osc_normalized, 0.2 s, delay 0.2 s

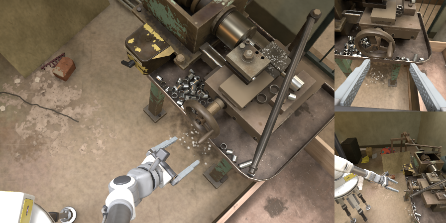R 481 311 1018, 56 56 -60, 71 -71 0, 80. Camera 438 98 1895, -1 36 -93, 100 6 1

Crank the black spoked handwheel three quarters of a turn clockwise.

[0.000, 0.000, 0.000, 0.000, 0.000, 0.000, -0.99]
